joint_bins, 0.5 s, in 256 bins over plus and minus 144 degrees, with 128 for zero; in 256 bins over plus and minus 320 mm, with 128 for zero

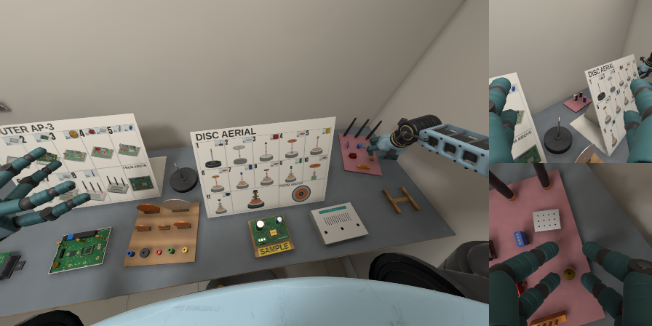R joints 67 79 -91 74 -105 46 -50, 493 -611 903, 34 -25 -91, -59 -81 0, 22, tips 19 -19 131, 19 19 131, -19 19 131, -19 -19 131. L joints -27 16 59 140 -64 77 -134, 339 301 1181, 71 -70 -7, -70 -71 7, 112, tips 19 66 131, 19 -66 131, -19 -66 131, -19 66 131. Torso joints 767. Base. Camera 123 -11 1457, 57 -8 -81, -14 -99 0

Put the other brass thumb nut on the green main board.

127 127 128 127 128 126 128 29 128 130 128 128 126 128 128 126 128 128 130 128 128 128 128 128 128 128 128 255 128 128 128 128 128 128 128 128 128 128 128 128 128 128 128 128
